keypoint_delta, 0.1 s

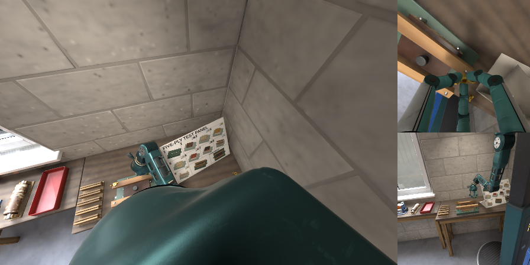R -288 766 233, -1 100 0, 90 1 43, 12, tips 0 -12 151, 13 7 151, -13 8 151. Base. Camera 900, 0 83 55, 100 0 0

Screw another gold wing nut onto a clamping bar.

R507498500507500502498500499t500520488i471486479m529485479
